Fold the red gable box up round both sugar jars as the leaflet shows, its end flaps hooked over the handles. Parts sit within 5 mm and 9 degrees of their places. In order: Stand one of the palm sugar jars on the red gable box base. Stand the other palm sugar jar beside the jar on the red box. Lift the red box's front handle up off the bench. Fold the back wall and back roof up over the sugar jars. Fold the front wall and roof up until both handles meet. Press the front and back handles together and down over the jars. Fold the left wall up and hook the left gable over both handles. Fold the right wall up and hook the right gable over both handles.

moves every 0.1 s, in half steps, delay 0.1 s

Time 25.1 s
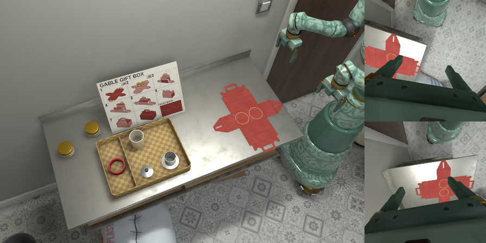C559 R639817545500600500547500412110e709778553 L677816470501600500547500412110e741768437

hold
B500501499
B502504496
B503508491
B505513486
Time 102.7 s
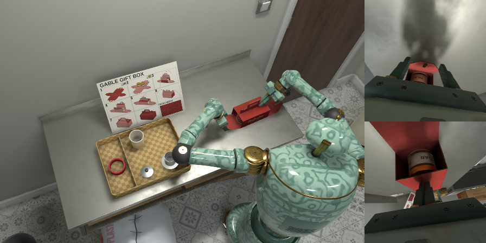C559 R613869500436570468544500410004e697841465 L561881474533593516456500590073e508829405

L465524485514500471500e505502431
L471522486512500477500
L483512491509500487500
hold
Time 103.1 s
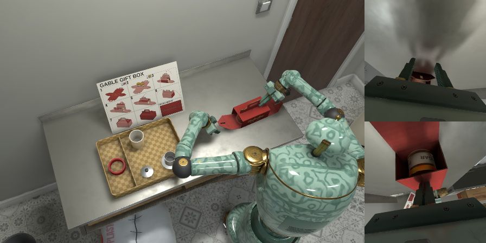C559 R613869500436570468544500410004e697842465 L554886471551583525456500590050e509828389

hold
L500500500500500500464
L500500500
hold
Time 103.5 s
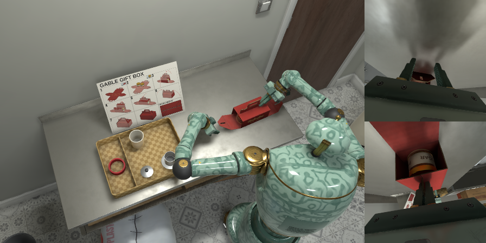C559 R613869500436570468544500410004e697842465 L554886471551582526456500590032e509829387

hold
hold
hold
L517482507
L533460516
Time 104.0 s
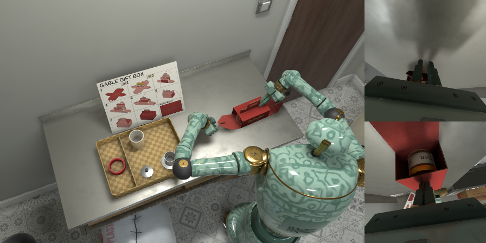C559 R613869500436570468544500410004e697842465 L554886471551582526456500590014e509829387

L544440521
L548428522
L558430526
L567438531
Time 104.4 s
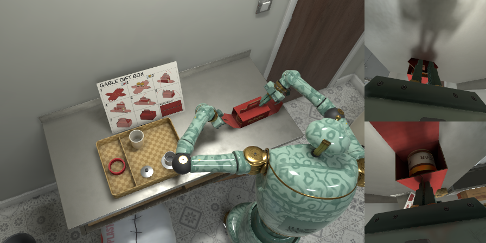C559 R613869500436570468544500410004e697842465 L564873476551582526456499590014e508828393

L571454533
L569470533
L558486528
L548494522
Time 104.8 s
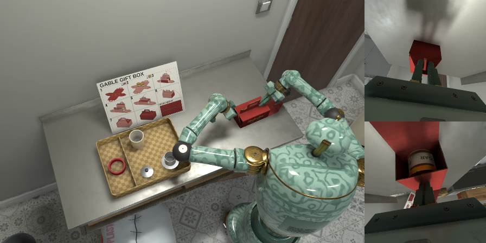C559 R613870500436570468544500410004e697842465 L578864483551582525456500590014e508829408

L535502517
L527508514
L523510510
L519510507
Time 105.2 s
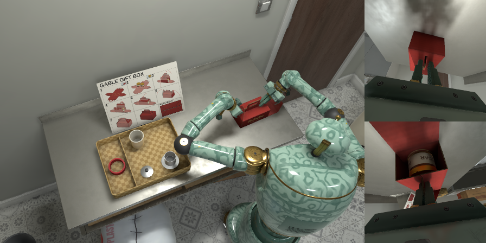C559 R613870500436570468544500410004e697842465 L586865487551582526456500590014e510831418

L514510505
L510510505
L506508504
L504504502
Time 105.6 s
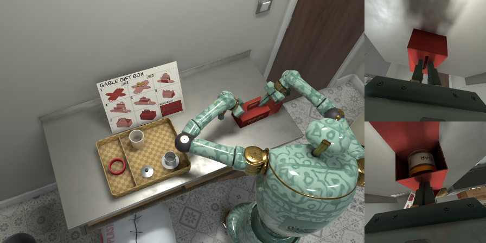C559 R613870500436570468544500410004e697842465 L588867488551582526456500590014e511831421

hold
L502502500498500500486
hold
hold
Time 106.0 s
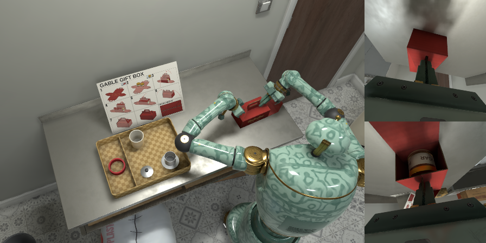C559 R613870500436570468544500410004e697842465 L588867488551582525456500590003e511831421

hold
hold
hold
R502504500502502496517
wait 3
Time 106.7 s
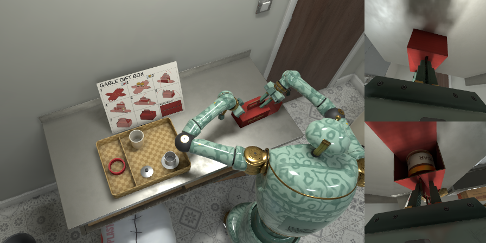C559 R613870500436570469543500410020e697842465 L588867488551582525455500589003e511831421

R509496507500500498518
R525478514
R540466519504500494518
R552468522507500485500
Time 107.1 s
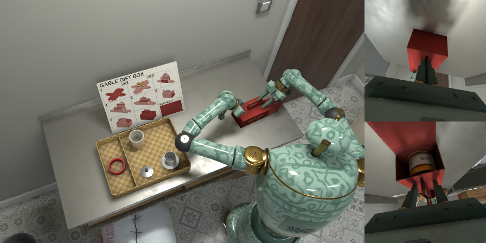C559 R615868501437571469543499410038e698840465 L588867488551582525455500589003e511831421

R550484524510500477504
R544504521514500473500
R535520515516500469500
R531526514516500467500e492474499
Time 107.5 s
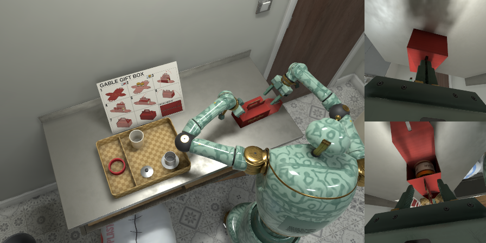C559 R626865506448581474543500410060e700833466 L588867488551582525455500589003e511831421

R527528512516500467500
R527528512516500467500
R527526512516500469500
R529526512516500469500
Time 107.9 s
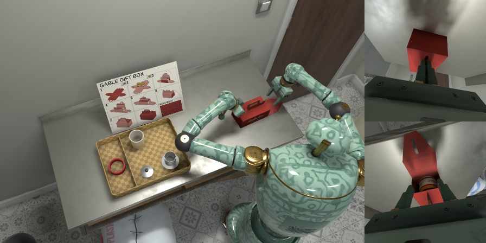C559 R632871509469594484543499410060e698829466 L588867488551582525455500589003e511831421

R529528512516500467509
R527528512516498467500
R523532510514498473540
R514538505509500483540
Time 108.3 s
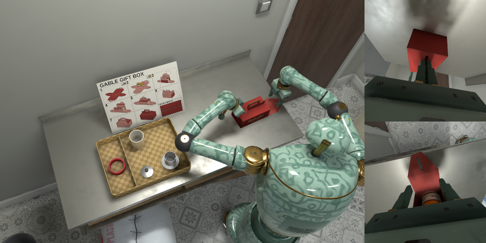C559 R638877512492600495543499410069e694828465 L588867488551582525455500589003e511831421

R508532501503500492511
hold
hold
hold
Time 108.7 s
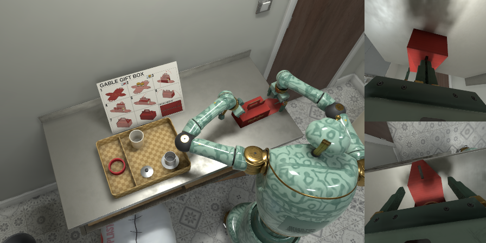C559 R640883513501600499544499410110e693830465 L588867488551582525455500589003e511831421

hold
hold
R500518504502498500500
R500534506
R500536504500498500500
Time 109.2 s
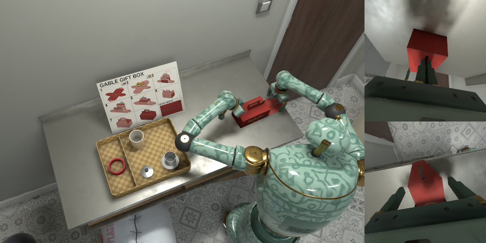C559 R640886513501600500545500410110e693831465 L588867488551582525455500589003e511831421

R498524502500498500500
R498512500
hold
R500502500500500500487
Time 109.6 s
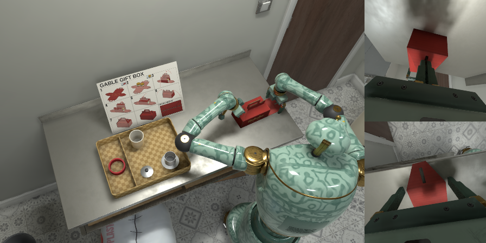C559 R640890514501600500545500411110e692834465 L588867488551582525455500589003e511831421

hold
hold
R500502500500500500496
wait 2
R500498498
R498488498
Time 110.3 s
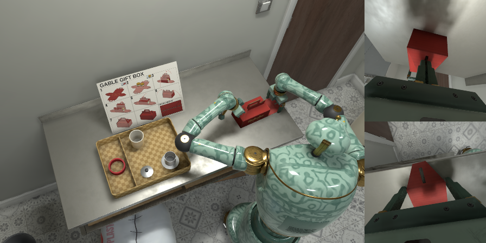C559 R640890514500600500545500411099e692834465 L588867488551582525455500589003e511831421

R494470496
R487450493
R475442488
R465444483
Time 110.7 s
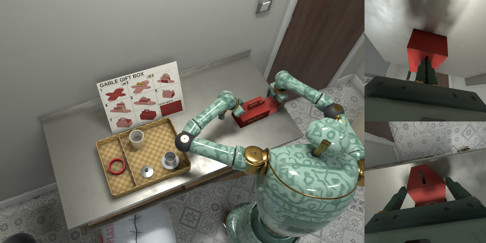C559 R638883513501600500545500411100e692831465 L588867488551582525455500589003e511831421

R458454479
R460466479
R469480484500500502510
R485490493
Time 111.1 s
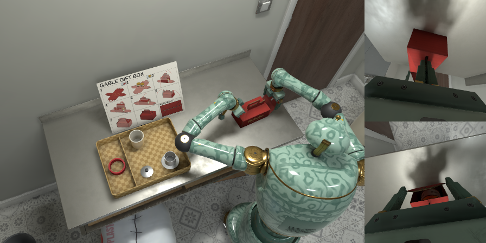C559 R630875509501600500545499411102e686826463 L588867488551582525455500589003e511831421

hold
hold
R510504503496500506500
R527510512491500517500
